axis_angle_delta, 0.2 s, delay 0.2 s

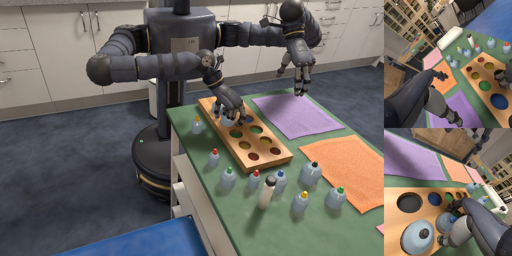R 484 55 47, 0 0 -100, 70 72 0, 62, tips 15 8 124, 24 85 126, 6 85 125, -10 41 65, -22 39 58. L 523 233 189, 0 0 -100, -100 0 0, 96, tips 15 12 123, 23 -106 124, 6 -106 125, -10 -40 66, -21 -39 60. Base. Camera 1148 -320 600, -73 27 -63, 30 95 5

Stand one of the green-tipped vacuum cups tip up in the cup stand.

right position: 0.0 0.0 1.2; gripper: 6.3; thumb: 0.0 0.0 0.0; index: 0.0 0.1 0.0; middle: 0.0 0.0 0.0; ring: 0.0 -0.1 0.1; little: 0.1 0.0 0.1
left position: 0.0 0.0 0.0; thumb: 0.0 0.0 0.0; index: -0.1 0.0 0.0; middle: 0.0 0.0 0.0; ring: 0.0 0.0 0.0; little: 0.0 0.0 0.0
base: 0.0 0.0 0.0
